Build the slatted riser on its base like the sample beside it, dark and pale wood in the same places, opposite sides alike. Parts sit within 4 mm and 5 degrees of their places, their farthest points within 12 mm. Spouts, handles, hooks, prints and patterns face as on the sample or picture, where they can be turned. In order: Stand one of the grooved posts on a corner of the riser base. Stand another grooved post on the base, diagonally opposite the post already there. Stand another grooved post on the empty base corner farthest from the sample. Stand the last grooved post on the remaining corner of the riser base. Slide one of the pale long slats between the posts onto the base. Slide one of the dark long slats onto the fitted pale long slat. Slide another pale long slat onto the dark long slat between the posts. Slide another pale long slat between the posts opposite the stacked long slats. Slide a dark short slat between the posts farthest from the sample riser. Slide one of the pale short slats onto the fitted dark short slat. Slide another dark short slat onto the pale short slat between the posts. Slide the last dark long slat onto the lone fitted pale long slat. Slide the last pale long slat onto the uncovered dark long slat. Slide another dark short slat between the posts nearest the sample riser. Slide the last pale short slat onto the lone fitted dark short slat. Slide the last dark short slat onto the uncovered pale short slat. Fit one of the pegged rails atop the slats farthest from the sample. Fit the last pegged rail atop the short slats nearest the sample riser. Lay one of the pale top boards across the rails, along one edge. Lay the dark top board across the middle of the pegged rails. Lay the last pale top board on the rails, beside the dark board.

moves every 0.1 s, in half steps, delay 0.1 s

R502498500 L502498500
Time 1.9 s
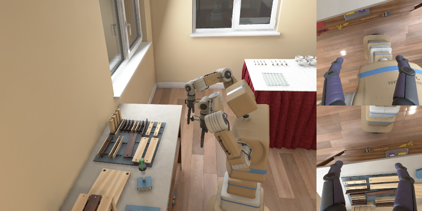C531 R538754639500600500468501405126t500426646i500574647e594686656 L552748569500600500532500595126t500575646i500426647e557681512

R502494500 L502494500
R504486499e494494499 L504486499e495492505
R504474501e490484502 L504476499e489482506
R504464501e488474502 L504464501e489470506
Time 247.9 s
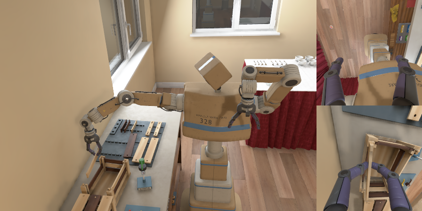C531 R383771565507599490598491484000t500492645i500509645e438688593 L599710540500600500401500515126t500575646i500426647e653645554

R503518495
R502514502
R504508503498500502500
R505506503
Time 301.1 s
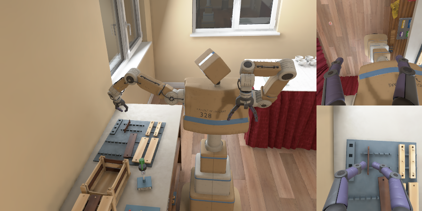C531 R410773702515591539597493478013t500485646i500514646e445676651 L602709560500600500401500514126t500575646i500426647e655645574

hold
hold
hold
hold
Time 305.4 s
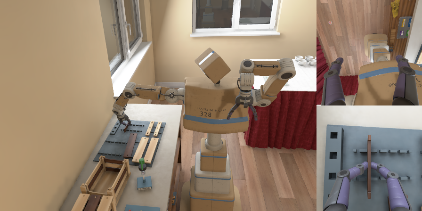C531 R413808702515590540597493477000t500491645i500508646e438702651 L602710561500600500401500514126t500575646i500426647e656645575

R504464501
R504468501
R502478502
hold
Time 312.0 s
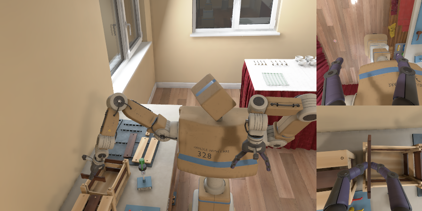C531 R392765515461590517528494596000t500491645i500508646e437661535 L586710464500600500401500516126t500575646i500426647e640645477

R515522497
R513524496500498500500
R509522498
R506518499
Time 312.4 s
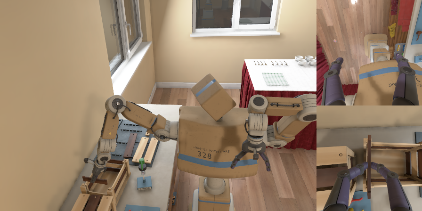C531 R394771514461590517526494596000t500491645i500508646e434664533 L586710464500600500401500516126t500575646i500426647e640645477

R504514501
R502510500
R502506500
R504504503
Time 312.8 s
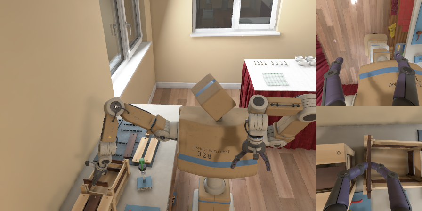C531 R394774513461590517526494596000t500491645i500508646e433666532 L586709464500600500401500516126t500575646i500426647e640645478

R504502503
hold
hold
hold
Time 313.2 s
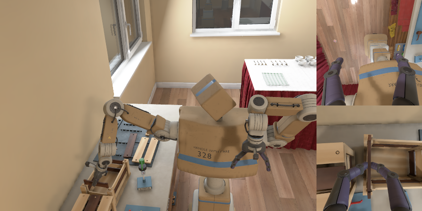C531 R394775514461590517526494596000t500491645i500508646e433667532 L586709464500600500401500516126t500575646i500426647e640645478

R502502502502500500500
R500510502
R500512502
R502508502
hold
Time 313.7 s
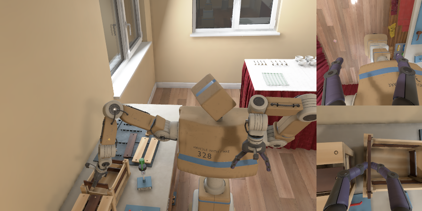C531 R394778514461590518526493596000t500491645i500508646e431669531 L586710464500600500401500516126t500575646i500426647e640645477

hold
hold
R502498502
hold
R502502502
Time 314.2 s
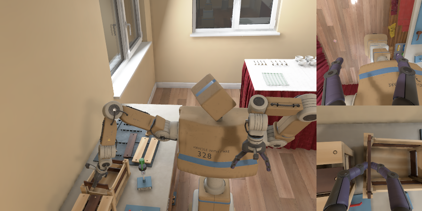C531 R394778514461590517526493596000t500491645i500508646e431669531 L586709464500600500401500516126t500575646i500426647e640645478

R502504500
R502506500
R504506503
R504504503
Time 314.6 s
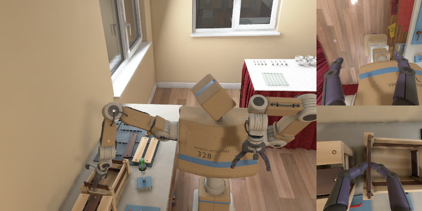C531 R394780514461590518526493596000t500491645i500508646e430671530 L586710464500600500401500516126t500575646i500426647e640645478

hold
R502498500
hold
hold
R504514503
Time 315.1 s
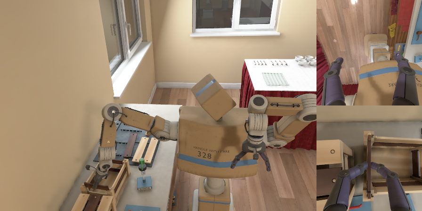C531 R394781514461590517526493596000t500491645i500508646e430671530 L586709464500600500401500516126t500575646i500426647e640645478

R504530503
R502532502
R502522502
R504512503
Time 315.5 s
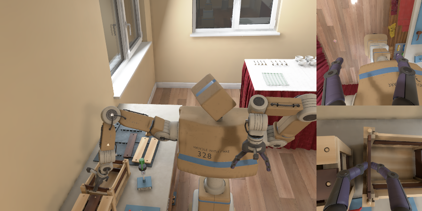C531 R394787514461590518526493596000t500491645i500508646e427677529 L586710464500600500401500516126t500575646i500426647e640645477

R504508503
hold
hold
hold
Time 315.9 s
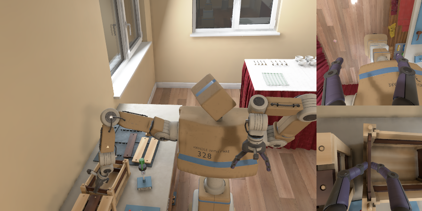C531 R394789514460590518526493596000t500491644i500508645e427678529 L586709464500600500401500516126t500575646i500426647e640645478

Rt500519490i500470482
Rt500507497i500489495
Rt500499500i500501500
Rt500497500i500503500
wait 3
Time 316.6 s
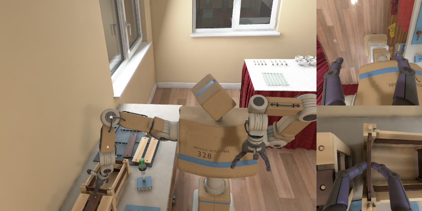C531 R394789514461590517526493596007t500488645i500511646e427678529 L586710464500600500401500516126t500575646i500426647e640645477

hold
hold
Rt500498500i500504500
Rt500497501
Rt500497501i500504501
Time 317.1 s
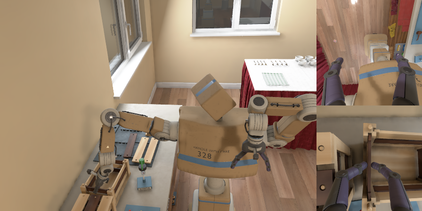C531 R394789514461590517526493596009t500487645i500513646e427678529 L586709464500600500401500516126t500575646i500426647e640645478

Rt500497501
hold
Ri500501500
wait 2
R502476502t500488500i500512500
R503454507
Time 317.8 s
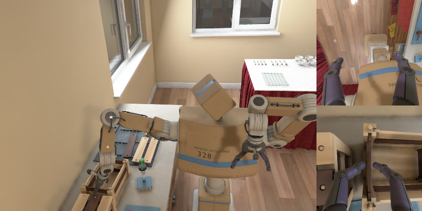C531 R394789514461590518526493596017t500483646i500516646e427677529 L586710464500600500401500516126t500575646i500426647e640645478

R509440526498510498500t500491500
R516440554497520495500i500504500
R522452588497534495500e530450548
R528472613499544496500e527462550
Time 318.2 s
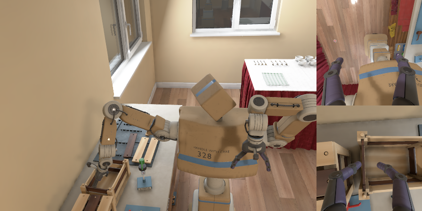C531 R396778519463591519533494594039t500472646i500527647e431668535 L586710464500600501401500516126t500575646i500426647e640645477

R532486624499548496500e521476551
R533494626499548496500e519482550
R532500624503548496500
R533504626504550499500
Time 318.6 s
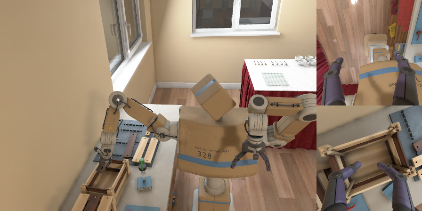C531 R403775548476593529565494575039t500472646i500527647e438661549 L586709464500600500401500516126t500575646i500426647e640645477

R532506624504550501500
R534510624506548501500
R533516626508548501500
R532518622510546502500
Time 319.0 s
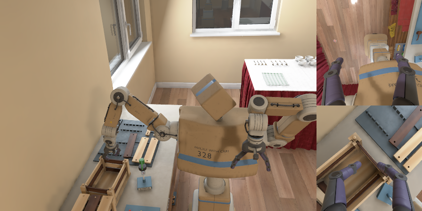C531 R410778574488592538588492547039t500472646i500527647e439663556 L586710464500600500401500516126t500575646i500426647e640645477

R532522624511548504500
R532524622513546507500
R532530620513544507500
R533536618513544507500
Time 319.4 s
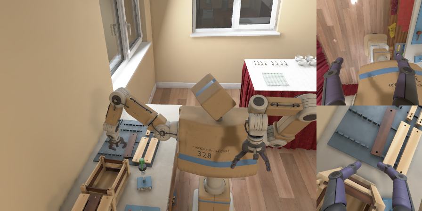C531 R417784600500588547599493514039t500472646i500527647e435671562 L586710464500600500401500516126t500575646i500426647e640645477

R528542609515540509500
R525544592515532507500
R520546569511524506500e479568514
R512542543507516505500e486558512
